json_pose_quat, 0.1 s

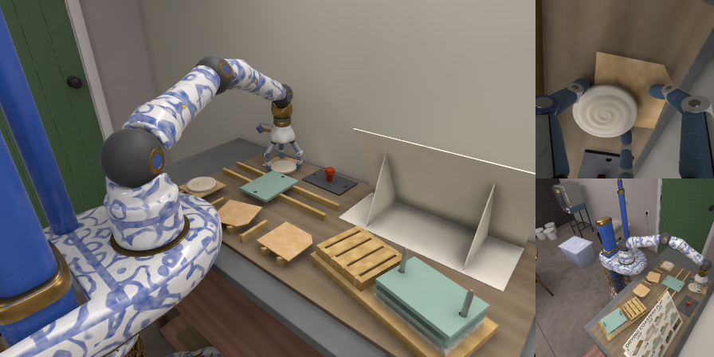R 671 193 810, 5 5 -100, 98 -21 4, 95, tips 0 -62 147, 40 23 146, -49 32 147. Base. Camera -169 -596 1360, 61 64 -47, 71 -71 -4
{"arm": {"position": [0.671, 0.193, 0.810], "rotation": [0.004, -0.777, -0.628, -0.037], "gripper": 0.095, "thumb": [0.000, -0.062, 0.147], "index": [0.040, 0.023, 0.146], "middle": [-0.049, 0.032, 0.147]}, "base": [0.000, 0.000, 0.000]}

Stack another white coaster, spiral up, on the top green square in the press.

{"arm": {"position": [0.669, 0.190, 0.822], "gripper": 0.080, "thumb": [0.000, -0.055, 0.147], "index": [0.040, 0.024, 0.146], "middle": [-0.043, 0.022, 0.147]}}
